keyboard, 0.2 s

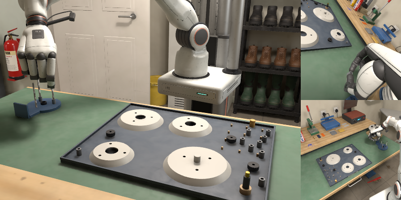R -314 325 940, 1 100 -2, 28 -2 -96, 0, tips 24 50 154, 26 79 156, 9 63 92, -14 60 82, -31 59 74. Base. Camera 1263, 0 36 93, 100 0 0

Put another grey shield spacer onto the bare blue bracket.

> a37 r4 w29 q4
